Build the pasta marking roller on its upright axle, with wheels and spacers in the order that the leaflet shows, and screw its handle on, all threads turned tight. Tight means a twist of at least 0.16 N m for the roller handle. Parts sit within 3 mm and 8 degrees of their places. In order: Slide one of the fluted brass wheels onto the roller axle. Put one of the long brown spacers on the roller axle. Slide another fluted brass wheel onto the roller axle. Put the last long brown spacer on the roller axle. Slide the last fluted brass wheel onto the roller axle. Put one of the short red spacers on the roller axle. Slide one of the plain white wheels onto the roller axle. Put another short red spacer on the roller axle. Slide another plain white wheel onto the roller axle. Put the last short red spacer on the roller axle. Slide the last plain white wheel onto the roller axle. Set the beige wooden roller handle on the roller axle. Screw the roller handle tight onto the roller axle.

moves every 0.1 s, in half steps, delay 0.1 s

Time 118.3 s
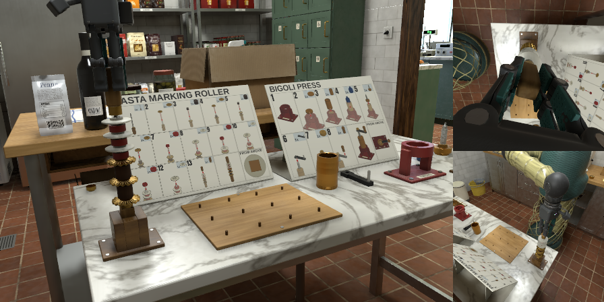C515 R446510421500600500495500600025e566454407

R500498500500604500500
R501498498500604500500
R502498501498606499500
R500498500498606499500
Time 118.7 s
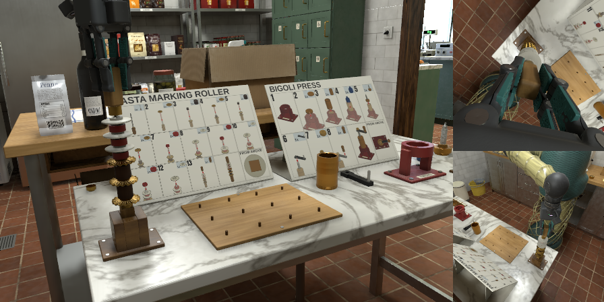C515 R446510421500600500568500573025e566449405

R501498498500604500500
R501498498500604500500
R501498498500604500500
R500498500500604500500
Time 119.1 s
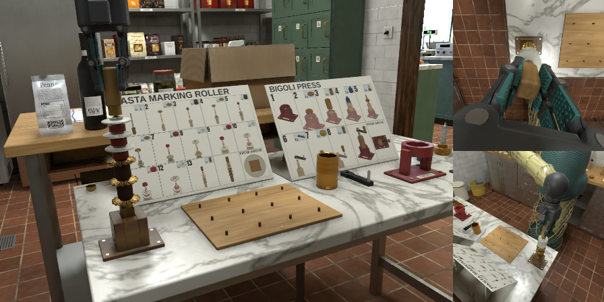C515 R446510421500600500600500502025e565444403

R500498500500604500500
R500496500500604500500
R501496498500598500500
R501496498500594500500e497488492
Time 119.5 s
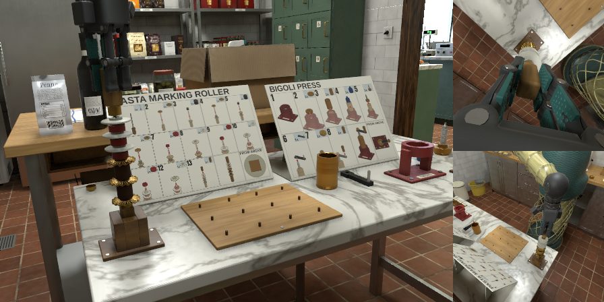C515 R446510421500600500572500431025e564439400

R501496498500574500500e502510505
R500496500497550501500
R502496501497528501500
hold
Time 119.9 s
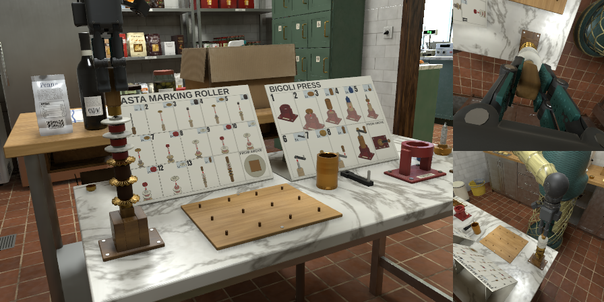C515 R446510421500600500531500405025e564439400

R499496497
hold
hold
R501496498500500500519
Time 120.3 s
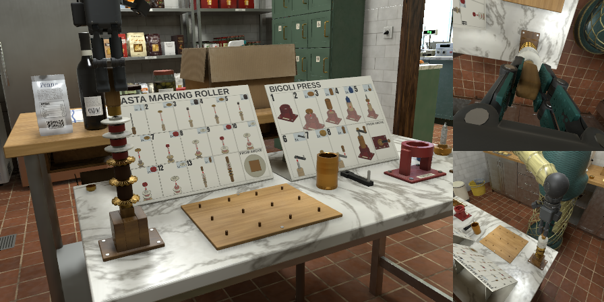C515 R446510421500600500529500404025e564438400

hold
hold
hold
hold
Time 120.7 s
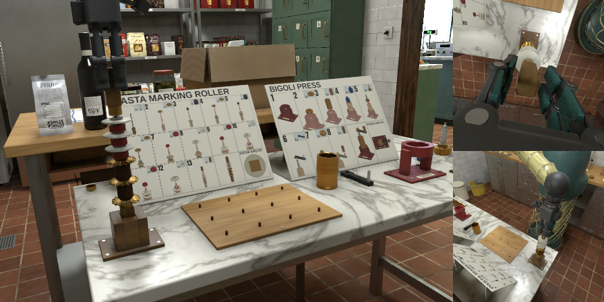C515 R446510421500600500529500404045e564438399

R500502500500472500500
R500500500500430500500e508538521
R500500500500404500500
R502502501500396500500
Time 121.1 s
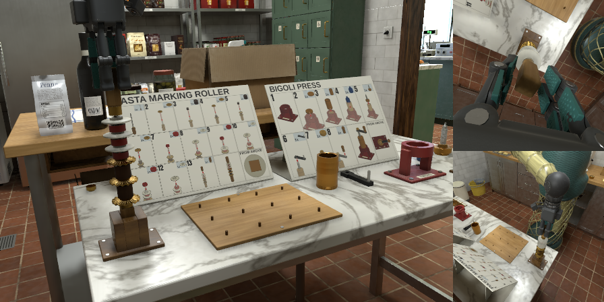C515 R446510421500600500560500420045e565442401

R501502498500394500500
R499500497500396500500
R500502500500396500500
R500500500500396500500
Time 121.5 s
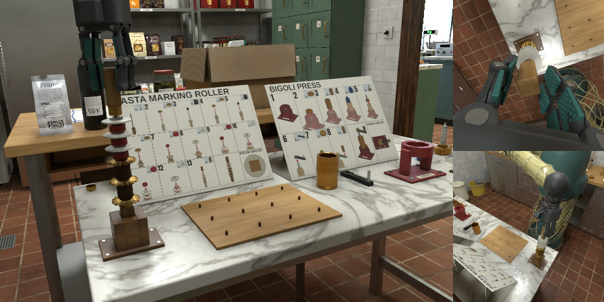C515 R446510421500600500599500487045e566448405

R500500500500396500500
R500500500500396500500
R500500500500398500500
R500500500500398500500
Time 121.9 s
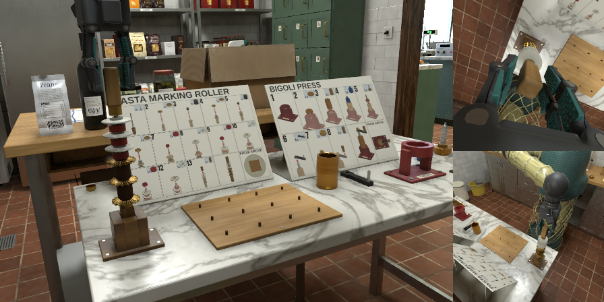C515 R446510421500600500579500562045e566452406

R501500498500398500500
R501500498500402500500
R500500500500402500500
R500500500500400500500
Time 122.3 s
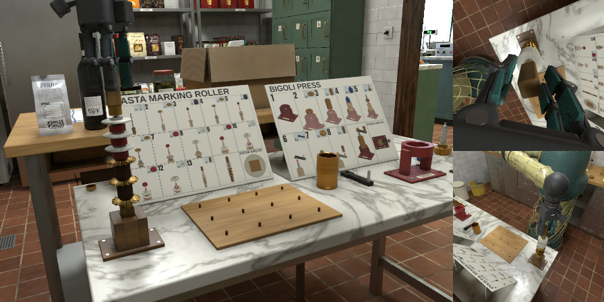C515 R446510421500600500514500599045e566456407

R500500500500402500500
R501500498500400500500
R500500500500400500500
R500500500500402500500
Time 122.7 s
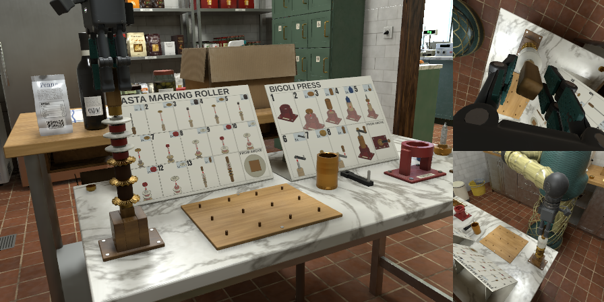C515 R446510421500600500442500581045e566459408

R500500500500400500500
R500500500500400500500
R501500498500402500500
R501500498500404500500
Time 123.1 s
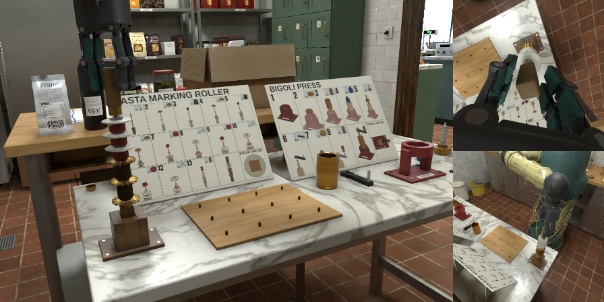C515 R446510421500600500402500518045e566461408

R500500500500428500500
R500500500500456500500
R498500499500480500500
R500498500500494500500
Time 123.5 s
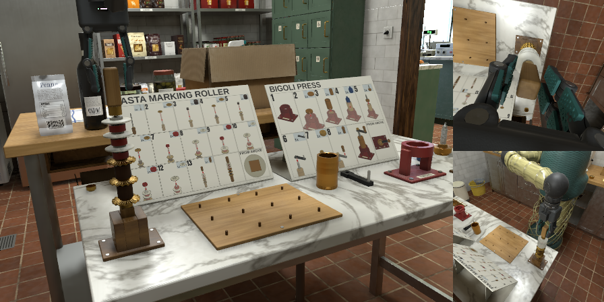C515 R446510421500600500404500472045e566463409

hold
R501500498500500500472
hold
R500500500
